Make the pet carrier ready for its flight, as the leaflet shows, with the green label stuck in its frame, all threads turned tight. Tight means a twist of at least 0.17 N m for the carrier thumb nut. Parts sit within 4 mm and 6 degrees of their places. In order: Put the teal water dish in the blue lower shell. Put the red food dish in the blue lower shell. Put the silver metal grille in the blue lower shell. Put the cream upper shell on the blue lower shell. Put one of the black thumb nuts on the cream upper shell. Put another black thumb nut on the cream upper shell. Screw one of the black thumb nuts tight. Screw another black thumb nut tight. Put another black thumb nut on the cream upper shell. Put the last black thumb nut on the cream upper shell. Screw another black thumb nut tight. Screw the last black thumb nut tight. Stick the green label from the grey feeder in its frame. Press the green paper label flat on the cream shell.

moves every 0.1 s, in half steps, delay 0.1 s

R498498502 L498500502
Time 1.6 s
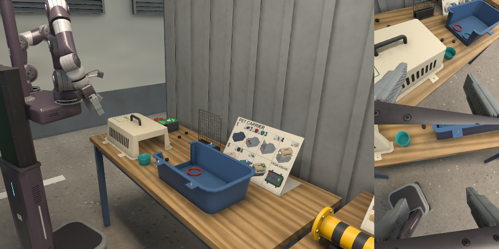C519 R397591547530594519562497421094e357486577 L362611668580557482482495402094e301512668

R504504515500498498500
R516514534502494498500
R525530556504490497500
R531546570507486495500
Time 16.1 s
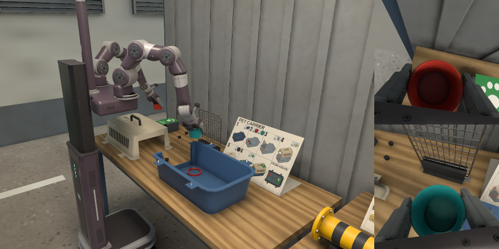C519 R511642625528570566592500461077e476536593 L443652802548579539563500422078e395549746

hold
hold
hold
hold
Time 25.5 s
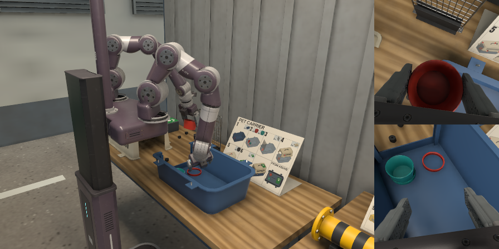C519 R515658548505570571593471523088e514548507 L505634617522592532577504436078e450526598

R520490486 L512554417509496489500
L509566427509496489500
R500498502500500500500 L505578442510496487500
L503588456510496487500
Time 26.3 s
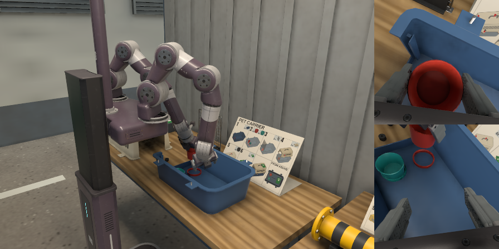C519 R518657547508570571593469520088e513547505 L508669597534581549581501442078e454563580

L496558503503500494500
L496542503500500496500
L496520501
hold
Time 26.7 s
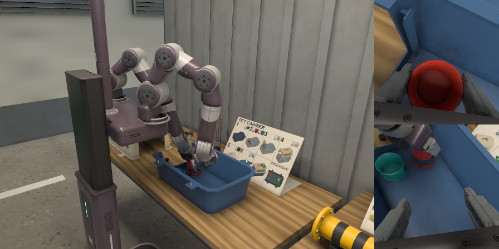C519 R518657547508570571593469520088e514547505 L508679598536579550581500442078e456572579

L498498500
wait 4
R496500501
hold
hold
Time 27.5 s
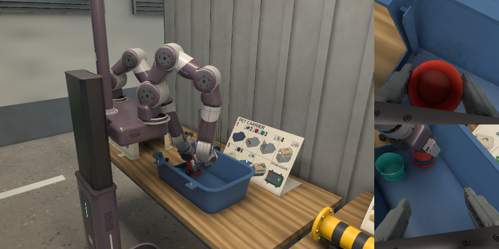C519 R518657547508570571593469520088e514548505 L508679598536579550581500441078e456572579

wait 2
Le517494494
Le530488488
Le532486488
Le532488488
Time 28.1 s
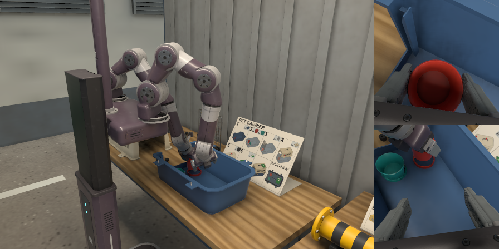C519 R518657547508570571593469520088e514548505 L508679598536579550581500442078e460570578

hold
L500506502e525498491
L504516502500500500500e525512493
L504526502
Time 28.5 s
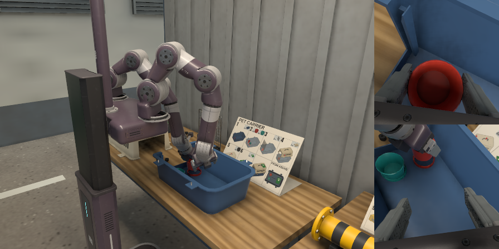C519 R518657547508570571593469520088e514548505 L508680598536579550581500442078e466570576

L504528500
L500526500
L498522500
L498514500
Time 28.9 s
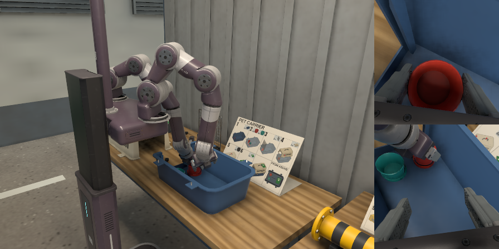C519 R518657547508570571593469520088e514548505 L509686598536579550581500442078e466576576

hold
hold
hold
L498492502
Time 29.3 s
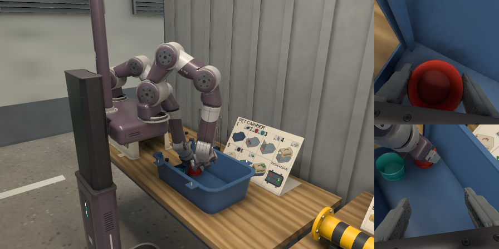C519 R518657547508570571593469520088e514548505 L509687598536579550581500442078e466577576

L498482502
L498476502
L498480502
L498488500
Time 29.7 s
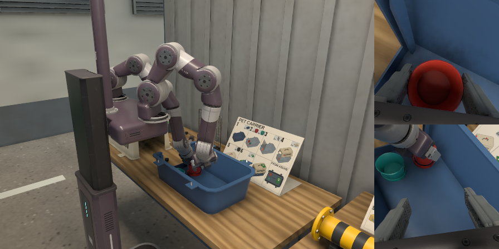C519 R518657547508570571593469520088e514548505 L509684598536579550581500441078e466573576

hold
hold
hold
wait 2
L496510501
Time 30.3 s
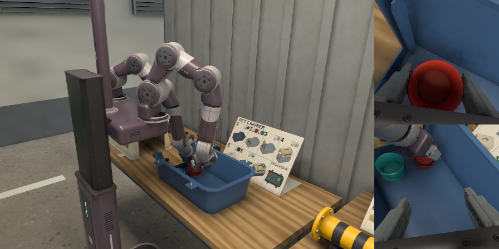C519 R518657547508570571593469520088e514548505 L509683598536579550581500441078e466572576

L494520501
L496520501
L498514502
L498508502
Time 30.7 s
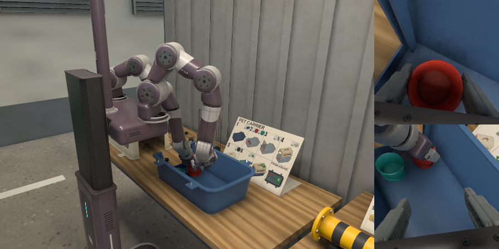C519 R518657547508570571593469520088e514548505 L509687598536579550581500441078e466577576

hold
hold
hold
L496492501
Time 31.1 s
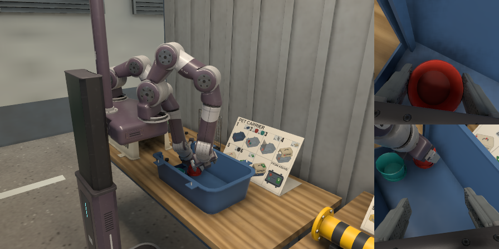C519 R518657547508570571593469520088e514548505 L509687598536579550581500442078e466577576

L496482501
L498478502
L498480502
L498488500
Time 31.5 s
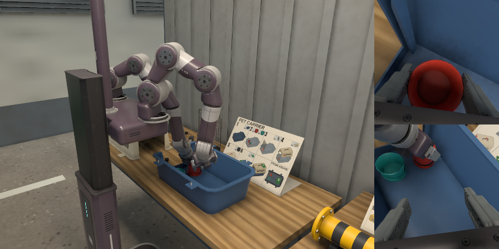C519 R518657547508570571593469520088e514548505 L509684598536579550581500441078e466573576

L498494500
hold
hold
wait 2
L500510500
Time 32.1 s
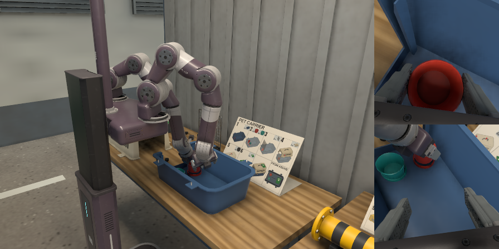C519 R518657547508570571593469520088e514548505 L509683598536579550581500441078e466572576

L500520500
L500520500
L498516500
hold
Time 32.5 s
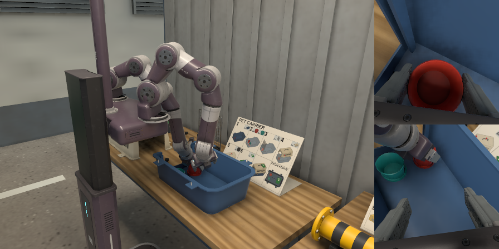C519 R518657547508570571593469520088e514548505 L509687598536579550581500442078e466577576

L498502502
hold
hold
L498492504
L498482504
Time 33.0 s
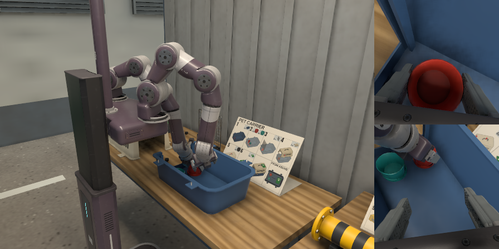C519 R518657547508570571593469520088e514548505 L509687598536579550581500441077e466576576

L498478502
L498480500
L498488500
hold
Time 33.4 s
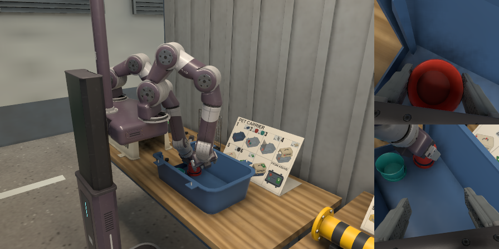C519 R518657547508570571593469520088e514548505 L509683598536579550581500441077e466573576

hold
hold
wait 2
Le511496495
hold
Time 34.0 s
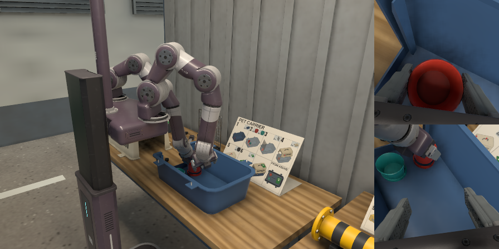C519 R518657547508570571593469520088e514548505 L509683598536579550581500441077e467572576

L496500500502500498500e511500491
L496500498507500495500
L496506498507500495500
L498512500
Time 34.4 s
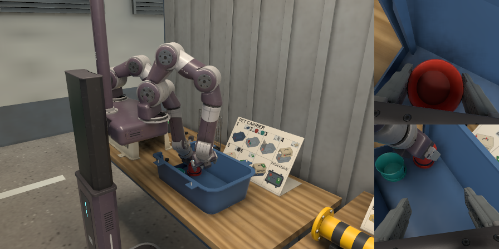C519 R518657547508570571593469520088e514548505 L509684597538576552581500441077e468574574

L496514501
L498512502
L498508500
hold
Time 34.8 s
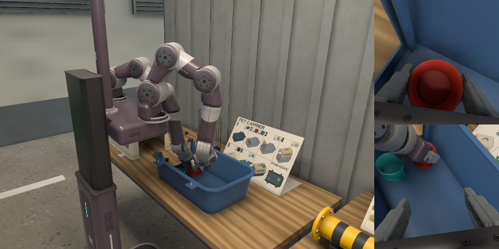C519 R518657547508570571593469520088e514548505 L509687598538576553581500441077e468577574

hold
L498500500502500500500
hold
hold
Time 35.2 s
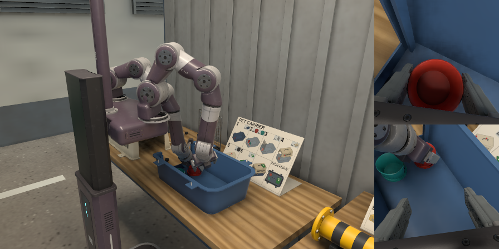C519 R518657547508570571593469520088e514548505 L509687597538576553581500441077e468577573

R498494502 L498500502500500500511
R498478502
R498460500 L498498502
R498440500 L496494500
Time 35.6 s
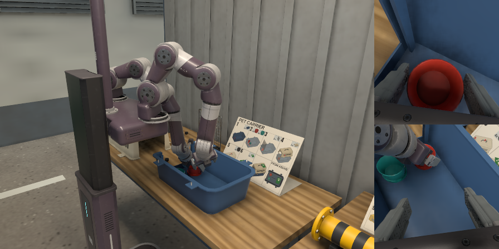C519 R518652547508570571593469520088e513543506 L509687597538576553581501441088e468577574

R498430502 L496492500
R500438502 L494480497
R498456502 L493464495
R498478502 L493448491
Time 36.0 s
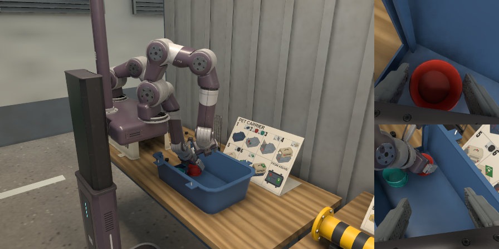C519 R518640547508570571593469520088e509531507 L508683597538576553581500441088e467573573

R498492500 L491436491501500504500
L491430495506504515500
L490428503511506526500
L490432513512508532500
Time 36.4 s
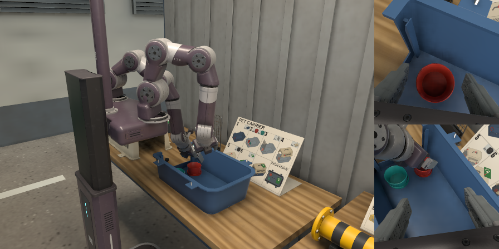C519 R518639547508570571593469520088e509530507 L506668595532577555579510439088e468558571

L493436521514508534500
L496442530512510534500
L498448536512510536500
L499452542512508536500
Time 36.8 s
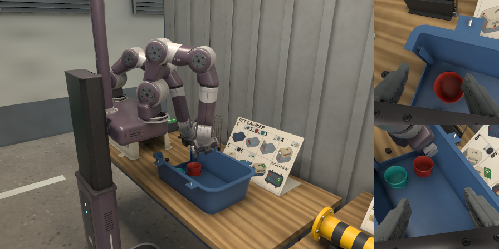C519 R518639547508570571593469520088e509530507 L506656601517578560568535436088e472547574

L498458546510508535500
L500462546508510533500
L500464548508510533500
L500466550508512535500
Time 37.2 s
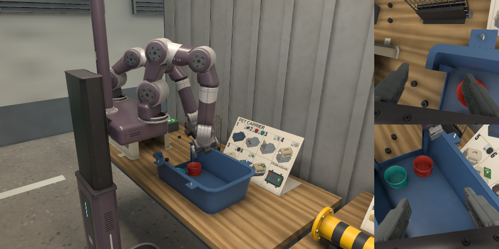C519 R518639547508570571593469520088e509530507 L506647611501577564551555434088e475542581

L502466549506512535500
L502466549504512533500
L500468550504512533500
L499468552504512535500
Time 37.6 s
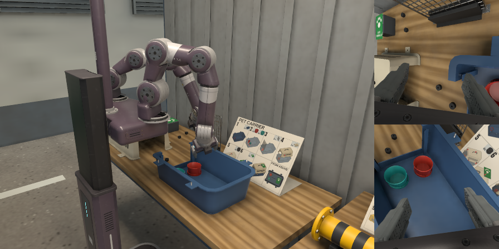C519 R518639547508570571593469520088e509530507 L507640622487573567529567432088e478540588

L499466552502512534500
L499464554500514534500
L499464556498514532500
L499464558496516532500
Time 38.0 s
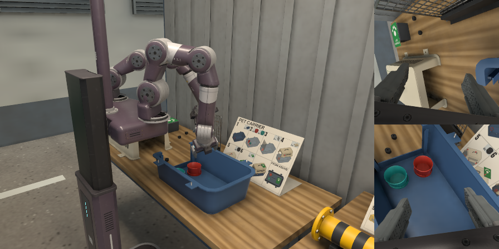C519 R518639547508570571593469520088e509530507 L507633634475569568504571430088e479539595

L495464558496516532500
L493464560494518532500
L492464565492518531500
L491466569492518529500
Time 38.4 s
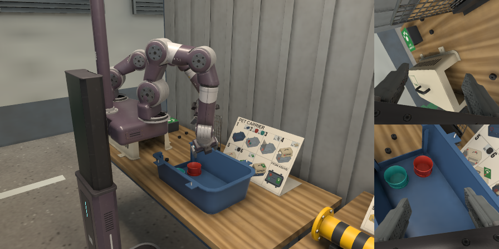C519 R518639547508570571593469520088e509530507 L506626648468565569478565428088e479537604

L489468573490520529500
L486470577489520527500
L484472581487520525500
L481474586485522524500
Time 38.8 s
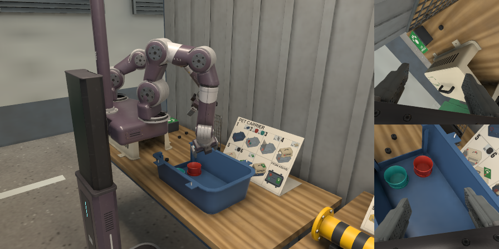C519 R518639547508570571593469520088e509530507 L504619665464564568455552427088e476534614

L479478590485524524500
L478480594483524522500
L478480592486522518500
L481474572488518515500
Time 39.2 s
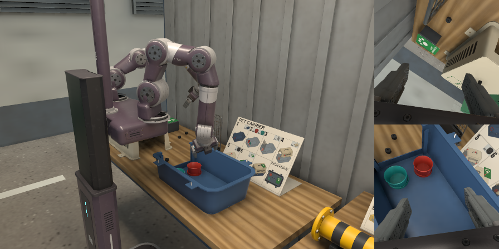C519 R518639547508570571593469520088e509530507 L499615685465567566435533431088e472531626

L488472545493512509500
L493480521498506504500
hold
L498498498
